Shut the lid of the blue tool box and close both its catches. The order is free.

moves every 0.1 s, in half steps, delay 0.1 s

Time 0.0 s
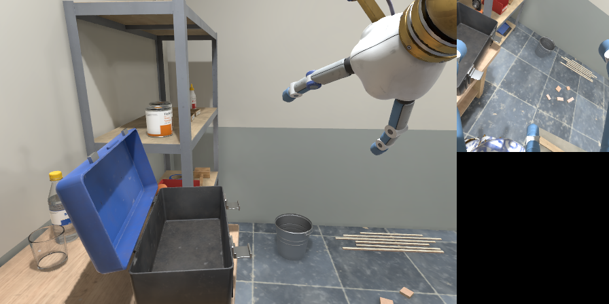C517 R541510348494546589600505504142t500418647i571541647m429541647e608511252

hold
R494500501500498498500t500506500i495497500m505497500
R486502505499494494500t500512500i490494500m510494500
R471504511499486486500t500511500i490494500m510494500
R454508518500478480500t500509499i491495499m509495499
R436510524498468472500t500506500i491495500m509495500
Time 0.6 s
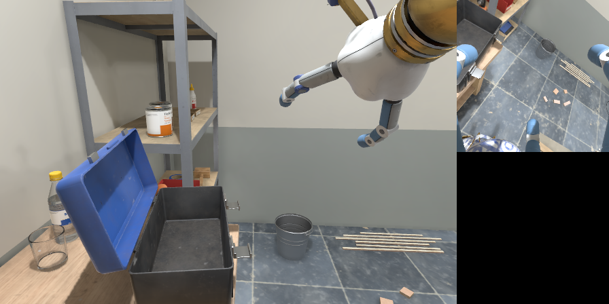C517 R536511349491547588599497512124t500430647i560535647m440535647e608509255

R419512531499458464500t500505500i496498500m504498500e486458567
R413516534501454462500t500506500i496498500m504498500e483458575
R411516534503450462500t500499500i498499500m502499500e478462572
R411518534505448462500t500504501i487492500m513492500e474466568
R413518534507448464500t500499500i498499500m502499500e470472566
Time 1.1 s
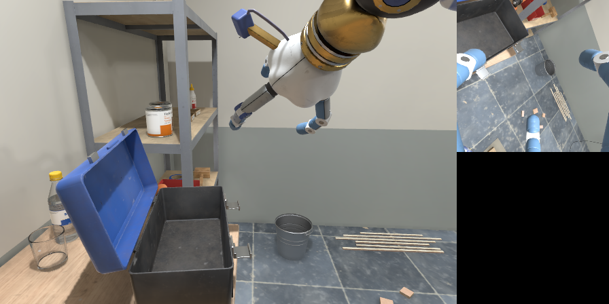C517 R510515359472553580576462553105t500436647i551529647m449529647e601497276

R413520534509446465500t500502500i498499500m502499500e466476563
R415520533511444465500t500502500i505503500m495503500
R415522533513442467500t500503500
R413524534513442469500
R415524535515442469500
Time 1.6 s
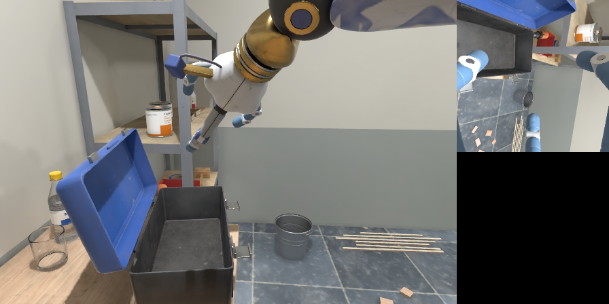C517 R488521366454558567530439574104t500440647i551530647m449530647e592492289

R415526533517442469500
R419526533518442474500
R421528533520444476500
R421528533520444478500
R421528531520442478500
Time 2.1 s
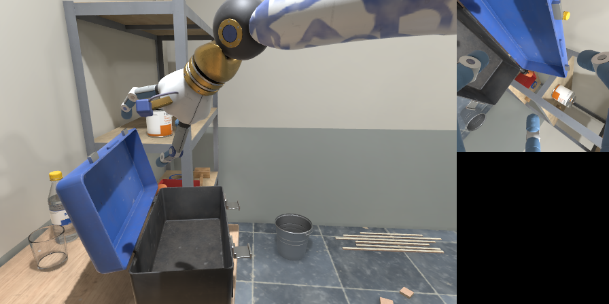C517 R465529375440564548473427563104t500440647i552530647m448530647e574490303

R421530533522442480500
R423532533524442482500
R423530531523442484500
R425530532523442486500
R433528528521448490500
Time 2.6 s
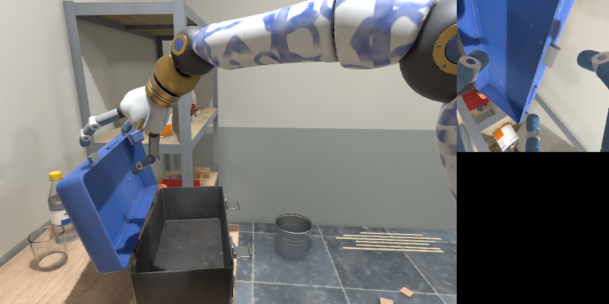C517 R442538382432569527434427520104t500440647i552530647m448530647e553496317

R444524523517458491500
R460516517512470495500
R475508512508480497500
R487504507506488499500
hold
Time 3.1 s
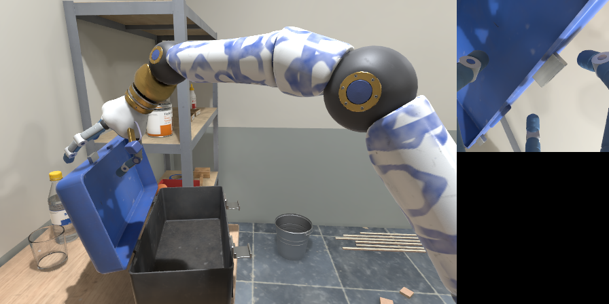C517 R430543387431571514427432489104t500440647i552530647m448530647e540506331

hold
hold
hold
R490502499
R476508496
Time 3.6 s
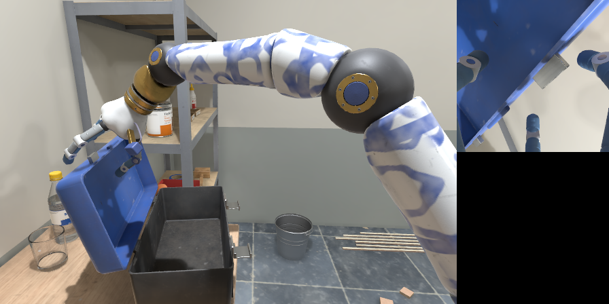C517 R430543387431571514428432488104t500440647i552530647m448530647e539507331

R462520495
R456530494
R470536495
R490536497
R512522501
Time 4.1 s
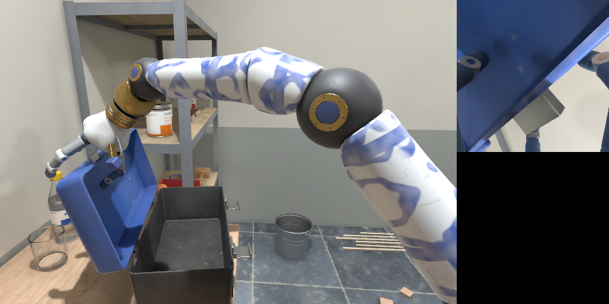C517 R421550386431571514428432488104t500440647i552530647m448530647e532512333

R528506502
R540494502498500500500
R548484504e531474489
R554478505498500498500e533474485
R562478505496498498500i499497500e539474487
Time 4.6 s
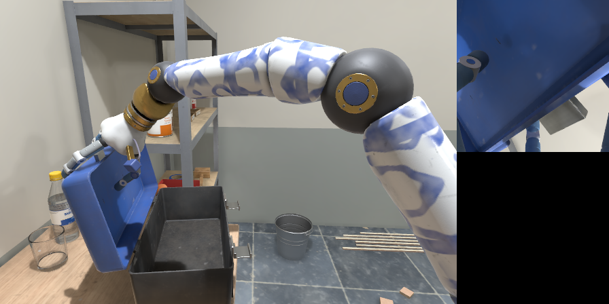C517 R430550387431571514428432489105t500440647i552533647m448530647e539507331

R570482506496498498500e545474490
R570486506496500498500i499496500
R572492506496500498500i499495500
R572498508496498498500i499495500
R571504510494498499500i499494500m501499500
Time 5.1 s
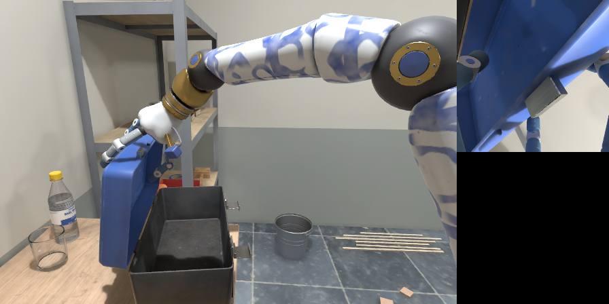C517 R449546388432572511427432491105t500440647i552532646m448531647e551499327

R569510510494498503500
R573518512491498507500
R573524516489500509500i500501500
R569536520489500511500i500503500
R565546520491498511500
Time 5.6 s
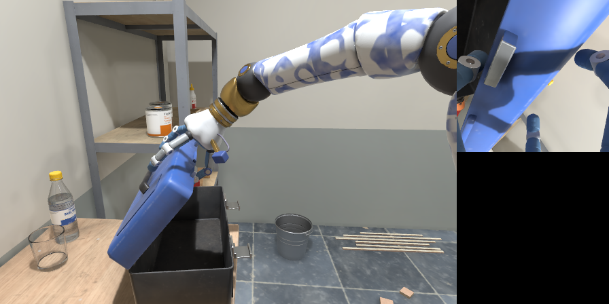C517 R469551392427568505432427496103t500440647i551527646m448530647e562495325

R559552517493498509500
R551558515493498509500t500501499
R543560514495500510500
R537558513497500510500
R529554509499500508500t500502500
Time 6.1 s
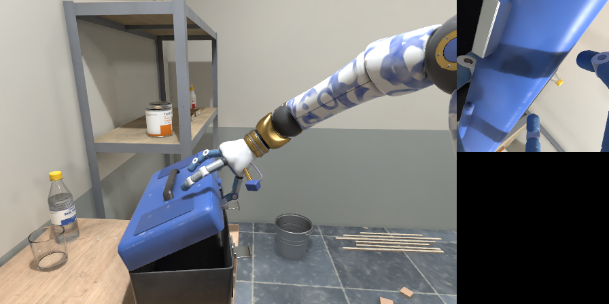C517 R483566396420560501440420500104t500439646i551529646m448530647e567496329

R526546506499500506500
R526536504
R526528502500498502500e499504510
R526520500t500503501
R526514500
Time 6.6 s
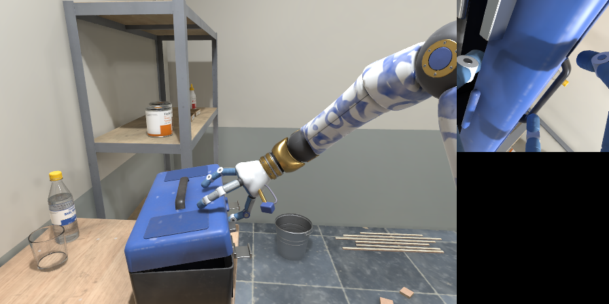C517 R490577397417556500444417500104t500439646i551529646m448530647e569498334

R526512502
R522512502
R516516501500500496500t500503500
R512520501501500494500t500499500
R506520501
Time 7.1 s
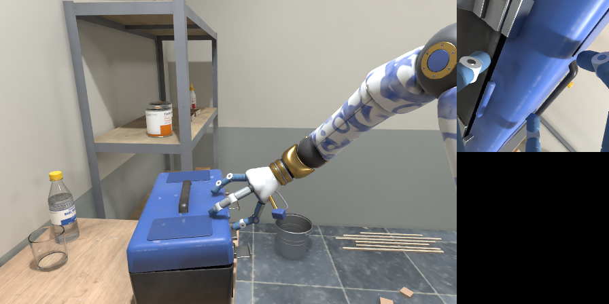C517 R496581398418557500443418500102t500442647i551529646m448530647e570498336

R502520498498500496500
R500522498
R498522500500500498500m500496500
R496518500i501496501
R494516499i499494501
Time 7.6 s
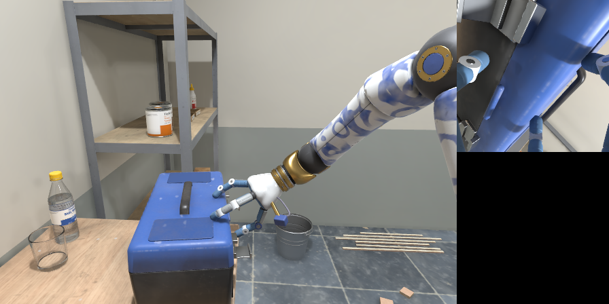C517 R497585398418558500442418500108t500441647i552536646m448536646e570499337

R494514499m501493501
Ri498491501m502492501
Ri497490502m502491502
R494512499i497489502m503490502
Rt500495500i501491502m499491502
R498506500t500489500i506493502m493494502
R502500500t500487500i513497502m486497502
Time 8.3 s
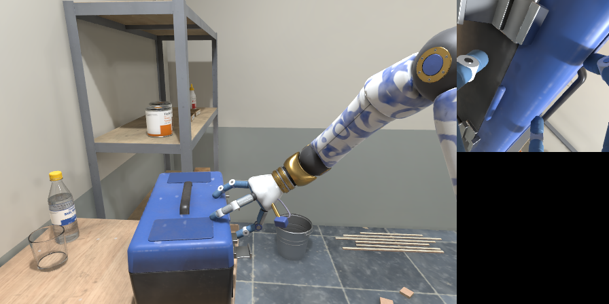C517 R497586398418557500443418500111t500438647i553537646m448537646e570500338

R512492499498500500500t500483499i520500500m479500500
R524488500497498506500t500488500i521500498m479500498
R534498501499494516500i512502498m487502498
R539514495498492526500t500498500i500504500m500504500
R532522483497494532500i495504501m506503501
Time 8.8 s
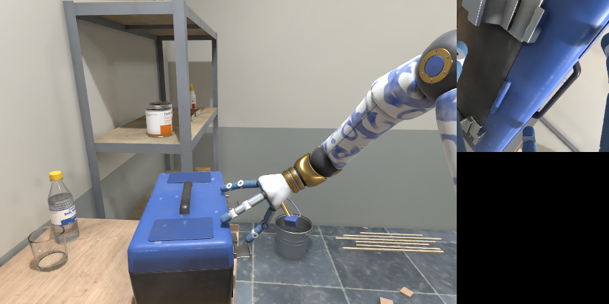C517 R503585398414550497450414499142t500419647i577538646m422538646e572500339

R521522466499494532500m506502501
R510518457500496528500
R502512454500498522500i499500500
R493500461
R486490473500498498500
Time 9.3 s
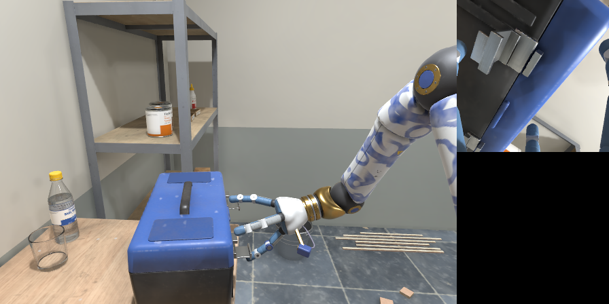C517 R507589388404527494473404498142t500418647i571541647m429540647e578505347

R479484486502498482500
R474480494501498470500
R472478496501500464500
R472482498503500462500
R472484498503500462500
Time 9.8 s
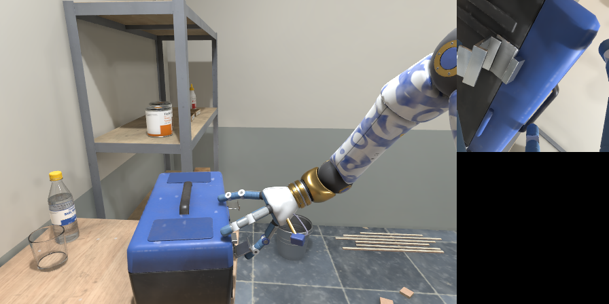C517 R501585385413549494451413497142t500416646i571541647m429540647e574498335

R474486500503500462500t500503502
R478488500503500464500
R482490500503500464500t500502501
R484494501503500464500
R484496499503502464500
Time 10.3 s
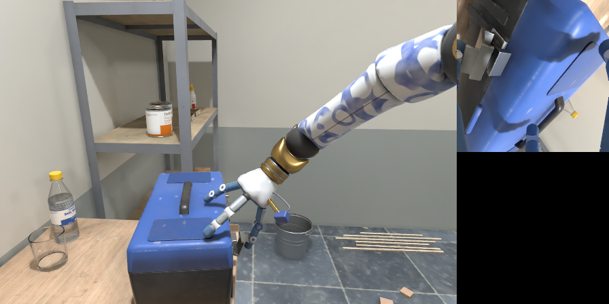C517 R496582384435576495424435494142t500419647i571541647m429541647e569495326

R486500499503502466500
R490504499502500472500
R496508502502500482500t500500499
R500510500501500490500t500499499
R498512500499500494500
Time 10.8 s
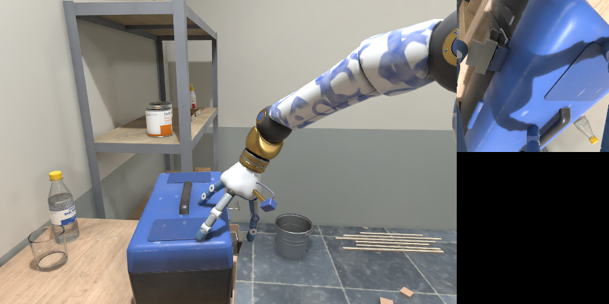C517 R494583385455589498411455493142t500419647i572542646m429542646e565495325

hold
Ri498497501
hold
Rt500503500m501497501
Rt500509503
Rt500516505
Rt500516504
